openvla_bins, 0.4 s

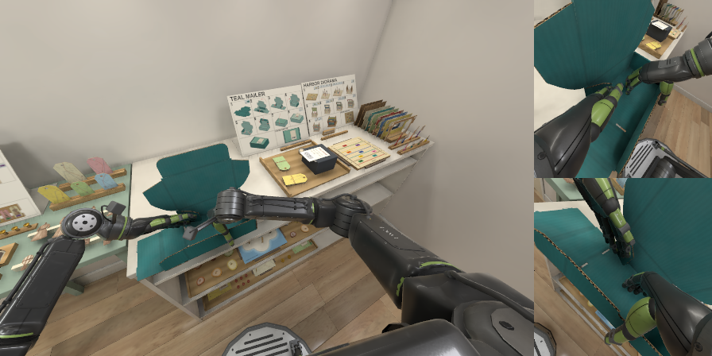R -147 181 595, 9 79 61, -65 -42 63, 89, tips 15 -5 124, 22 99 125, 4 98 125, -13 100 121, -28 99 105. L -261 196 530, 64 74 20, -23 43 -87, 29, tips 55 -104 74, 27 -143 98, 4 -153 102, -17 -142 101, -40 -122 86. Base. Camera 1403, 0 -73 -69

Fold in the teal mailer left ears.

128 128 128 128 128 128 253 128 128 128 128 128 128 128 128 128 128 128 128 128 128 128 121 112 75 128 130 130 76 128 128 128 128 128 128 128 128 129 128 128 128 128 128 128 128 128 128
